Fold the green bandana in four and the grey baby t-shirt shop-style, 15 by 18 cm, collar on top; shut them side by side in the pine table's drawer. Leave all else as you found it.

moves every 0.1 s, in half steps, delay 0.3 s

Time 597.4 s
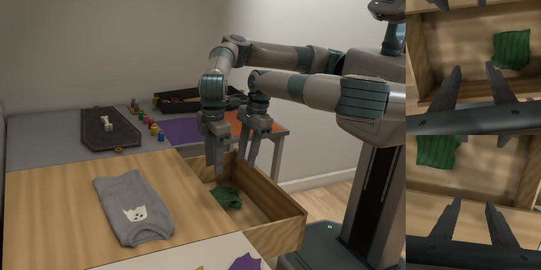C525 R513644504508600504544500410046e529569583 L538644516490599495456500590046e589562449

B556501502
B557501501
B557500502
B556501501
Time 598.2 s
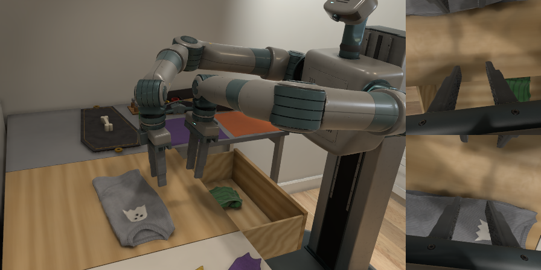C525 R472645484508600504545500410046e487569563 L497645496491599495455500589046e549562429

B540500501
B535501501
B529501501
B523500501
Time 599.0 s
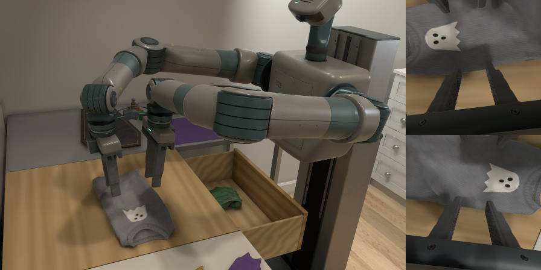C525 R445645470508600504545500411046e460568551 L471645483491599495454500589046e523562417

hold
hold
hold
hold
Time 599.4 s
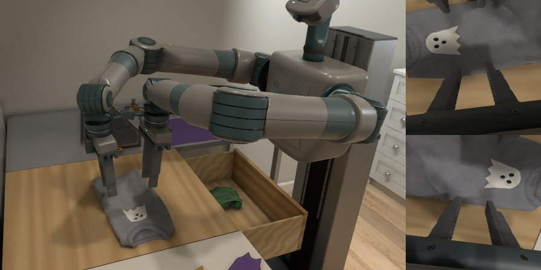C525 R445644470508600504545500411046e459568550 L471644483491599495454500589046e522562417

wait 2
R501502504 L501504504
R499510508 L498510506
R497520514 L496520511
R496526518 L495526513500502500500
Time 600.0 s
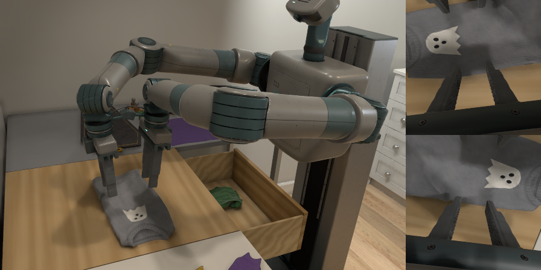C525 R445645470508600504545500411046e459569550 L470645483491599495454500589046e522562417

R496532518 L497532516
R497534516498502499500 L495534513501502498500
R498536512 L497536509
R499536508 L500538506
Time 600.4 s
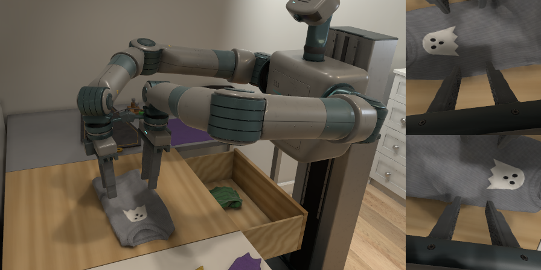C525 R444648473508600504545500411046e459571552 L469648485491599495455500589046e520564418

R501538504 L501540504
R501538503 L501538503
R502532501 L502532501
R502526501 L502526501
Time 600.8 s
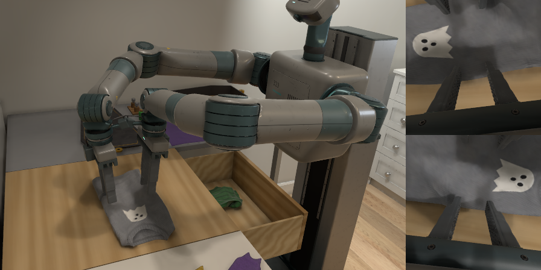C525 R444654474508600504544499410046e458574554 L469654486492600496455500589046e519568419

hold
hold
R502500501
L502500501
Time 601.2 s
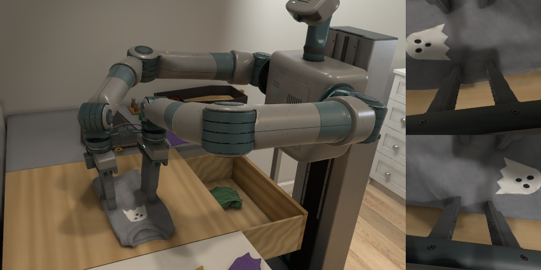C525 R444659474508600504544499410046e457577554 L469659486492600496455500589046e518572419

hold
hold
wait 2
R504498501 L504498501
hold
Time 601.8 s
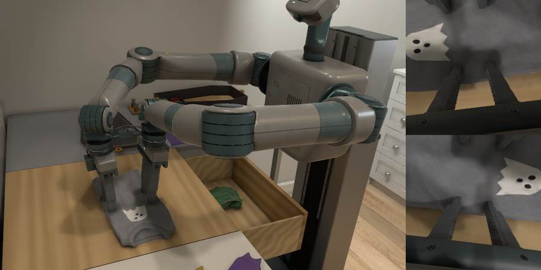C525 R444660474508600503544499410046e457577554 L469660486492600496455500589046e518572419

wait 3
R502500501 L502502501
R502504501 L502504501
R504506501 L501506498
R504508501 L500508500
R504508501 L500508500
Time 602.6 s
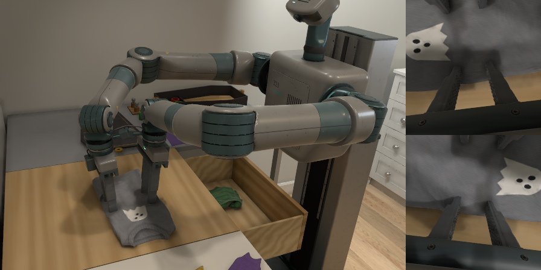C525 R444660474508600503544499410046e457577554 L469660486492600496455500589046e518572419

R502508501 L502508501
hold
R502506501500500500500
hold
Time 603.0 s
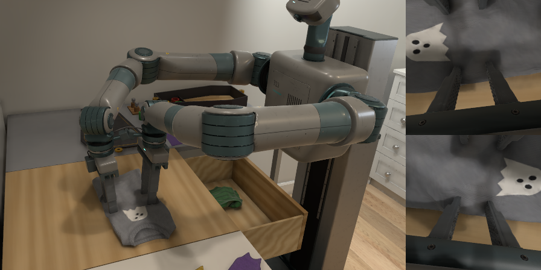C525 R444661474508600503544500410046e457578554 L469661486491600496455500589046e518573419

hold
R504504501500500500497 L501504498500502500497
hold
R504506501500500500497 L503506499500500500497
hold
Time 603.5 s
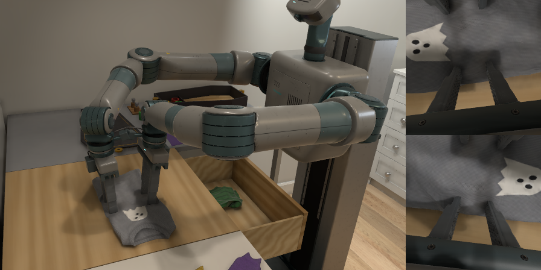C525 R444661474507600503544500410043e457578553 L469661486491600496456500590043e518573419

R502506501501500498497 L502506501500500500497
hold
R502504501501500498497 L502504501500500500497
L503506499
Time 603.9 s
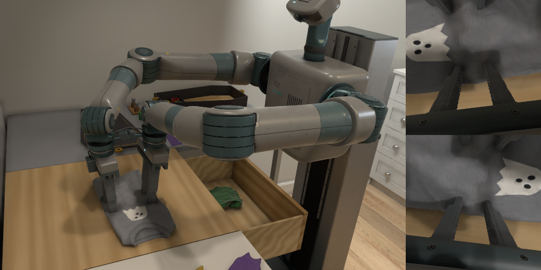C525 R444661474507600504544500410038e457578553 L469661486491600496456499590038e518573419

R504506501500500500497 L503506499500500500497
hold
R504506501498500499497 L502506501498500499497
hold
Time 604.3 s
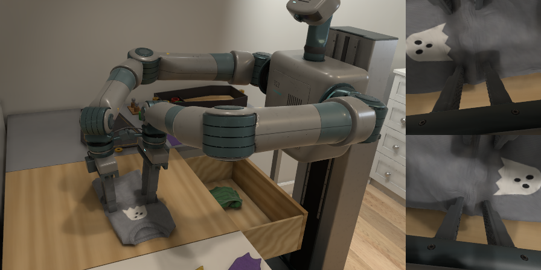C525 R444661474508600504544500410033e457578553 L469661486491600497456499590033e518573419

R502506501500500500497 L502506501498500499497
hold
R502506501501500498497 L503504499500500500497
hold
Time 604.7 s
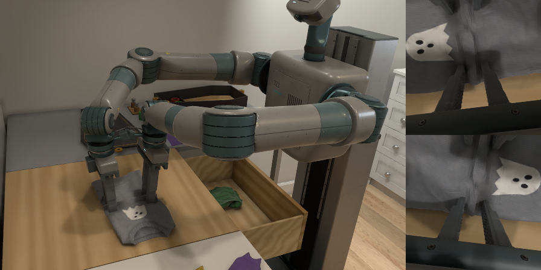C525 R444661474507600503544500410028e457578554 L469661486491600496456500590029e518573419

R501506503501500498497 L503506499500500500497
R501506503500500500500
R504506501500500500497 L502506501500500500497
hold
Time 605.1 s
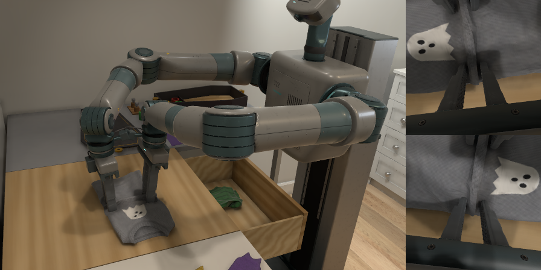C525 R444661474508600504544500410024e457578553 L469661486491600496456499590024e518573419

R504506501500500500497 L502506501500500500497
hold
R502504501500500500497 L503506499500500500497
hold
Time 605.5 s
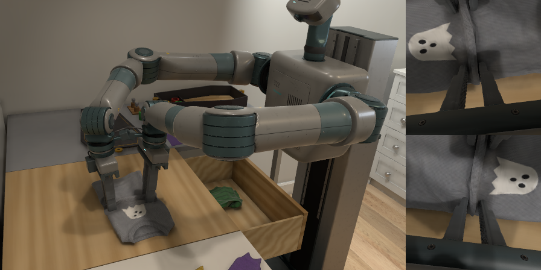C525 R444661474507600504544500410019e457578553 L469661486491600496456499590020e518573419

R501506503501500498497 L503506499498500499497
hold
R503506503501500498497 L502504501498500499497
hold
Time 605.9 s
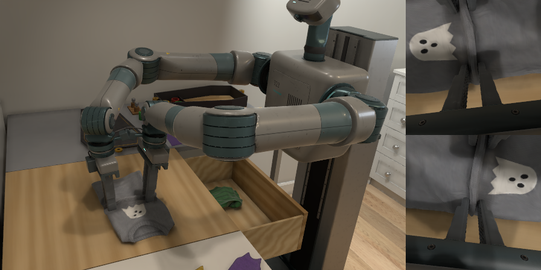C525 R444661474507600503544500410016e457578553 L469661486491600497456499590017e518573419

R504506501500500500497 L502506501500500500497
hold
R502506501500500500497 L503506499500500500497
hold
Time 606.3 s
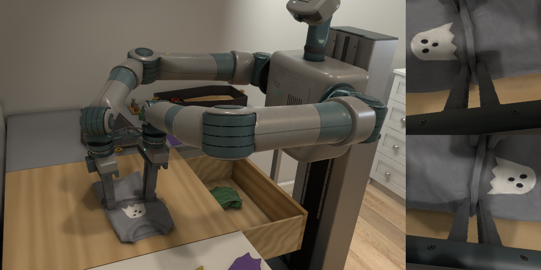C525 R444661474507600504544500410012e457578553 L469661486491600496456500590014e518573419

R501506503501500498497 L503506499500500500497
hold
L502506501
R502506501500500500500
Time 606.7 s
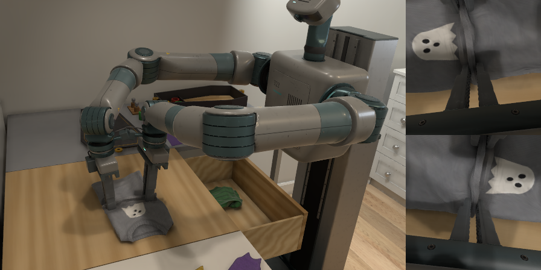C525 R444661474508600504544500410008e457578553 L469661486491600496456499590011e518573419

L502506501500500500497
L502506501500500500507
L502506501500500500507
hold
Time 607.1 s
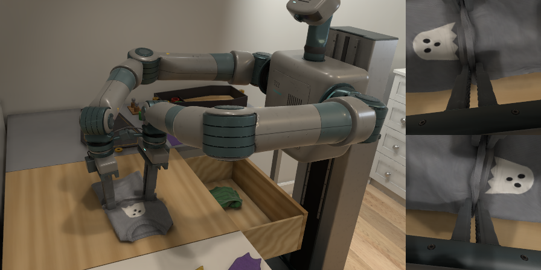C525 R444661474508600504544500410008e457578553 L469661486491600496456499590010e518573419

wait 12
R501500503 L502498501500500500490
R501492503 L502490501
R501478503 L502478501
R499466502 L502466501
R500456500 L504456501498500499500
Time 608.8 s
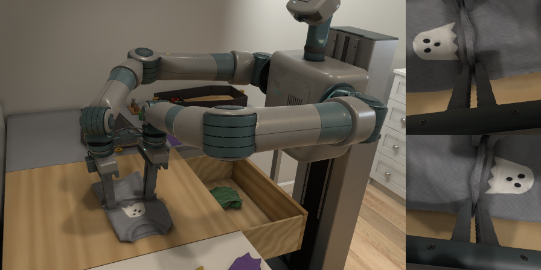C525 R444661474508600504545500410008e457578553 L469661486491600496456499590006e518573419

R502452501 L504452501
R502452501 L502452501
R501452503 L502454501
R502454501 L502454501
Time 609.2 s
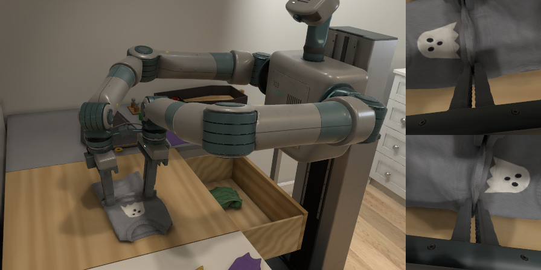C525 R444655474508600504544500410008e457575554 L469655486491600496456500590006e519569419

R502454501500502500500 L502454501
R502454501 L502454501
R502452501 L502454501
R501454503 L502454501
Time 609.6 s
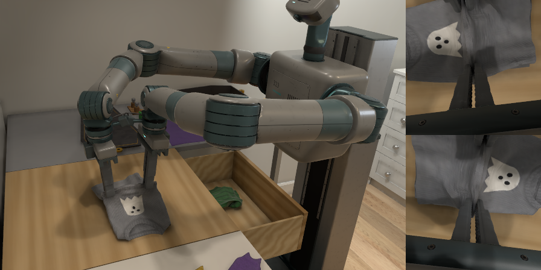C525 R444648474508600504544500410008e458571554 L469648486491600496456500590006e520565419

R501454503 L502454501
R501454503 L502454501501502498500
R502452501 L502452501
R502454501 L502452501
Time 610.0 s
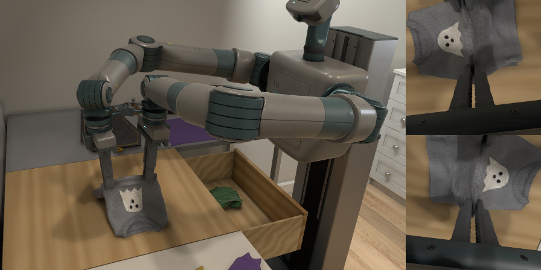C525 R444642474508600503544500410008e458567555 L469641486491600496456500590006e521561419

R502452501500502500500 L502454501
R502452501 L503454499e508472503
R502452501 L503454499499502502500
R504454501 L503452499
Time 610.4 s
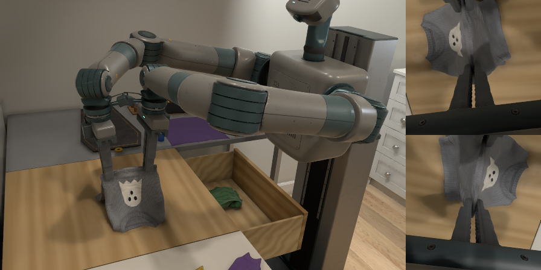C525 R444634474508600503544500410008e459563555 L469633486492600496456500590006e522557419

R502454501500502500500 L502454501500502500500
R501454503 L502454501500502500500
R501454503 L502454501
R501454503500502500500 L502454501500502500500
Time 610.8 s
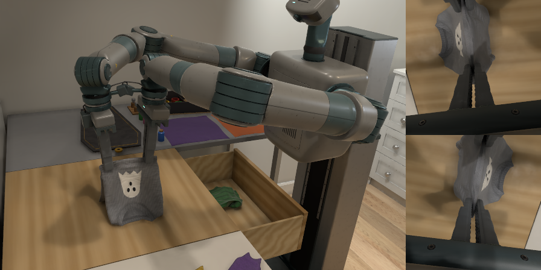C525 R444626474508600503543499410008e460559555 L469626486491600496457500590006e523552419

R502452501 L503452499500502500500
R501452503502504501500 L504454499
R501454503 L504454499498502499500
R501460503 L502460501
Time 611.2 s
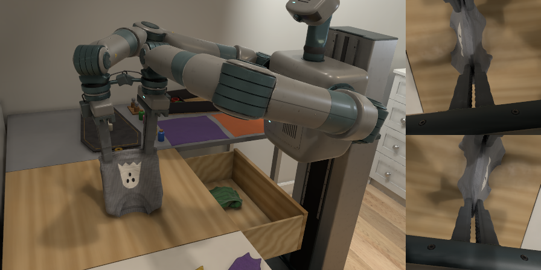C525 R444620474508600503542499409008e461556555 L469620486492600496458500591006e524549420

R503468503 L502468501500502500500
L502480501
R502490501
hold
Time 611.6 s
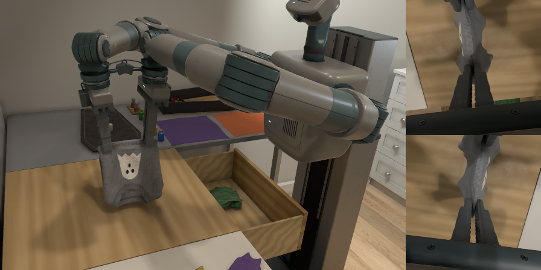C525 R444613474508600504541500409008e462552554 L469613486492600496459500591006e525546421

R502496501
L502498501
hold
hold
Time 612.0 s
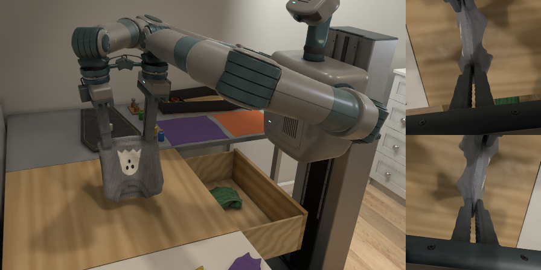C525 R444612474508600504540500409008e463552553 L469612486492600496459500591006e526546420

hold
hold
hold
hold
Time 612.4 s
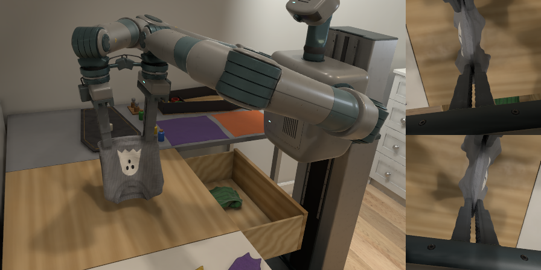C525 R444612474508600504541500409008e463552554 L469612486492600496459500591006e526546420

hold
hold
hold
hold
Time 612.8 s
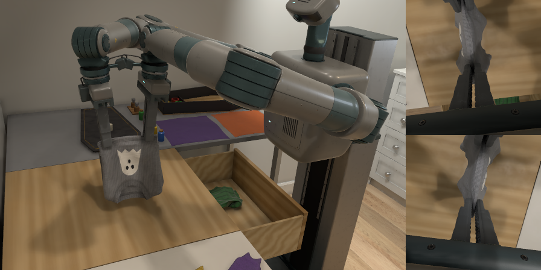C525 R444612475508600504540500409008e463552554 L469612486492600496459500591006e526546420

hold
hold
hold
hold
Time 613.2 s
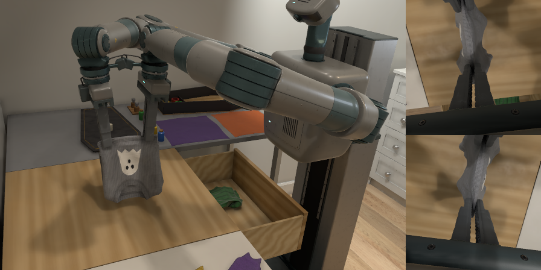C525 R444612475508600504540500409008e463552554 L469612486492600496459500591006e526546420

hold
hold
hold
hold
